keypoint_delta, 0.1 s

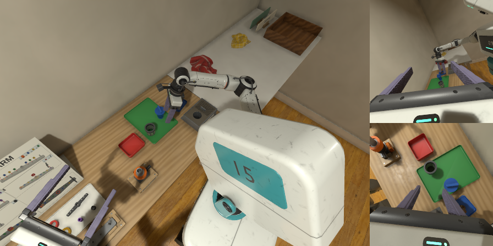R -61 829 539, -28 95 -14, -18 9 98, 73. L -238 526 119, 37 7 92, 87 33 -38, 128. Base. Camera 961, 3 86 51, 100 -4 0

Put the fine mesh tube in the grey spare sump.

R457507479497499502465486493 L500500500 B500500500
